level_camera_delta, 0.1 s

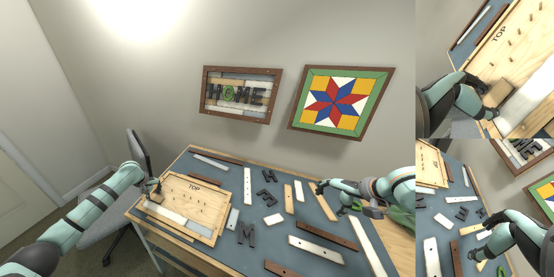R 377 403 263, 0 100 0, -17 1 99, 58, tips 13 4 105, 18 75 106, 3 75 105. L -257 587 421, -10 97 -20, -44 -22 -87, 43, tips 13 -11 105, 17 -67 106, 4 -66 105. Base. Head 0 27. Camera 621, 0 54 84, 100 0 0

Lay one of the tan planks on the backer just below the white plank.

R500500500500500500501t500500500i500500500m500500500 L499499499500500500499t500499500i500500500m500500500 B500500500 E500500
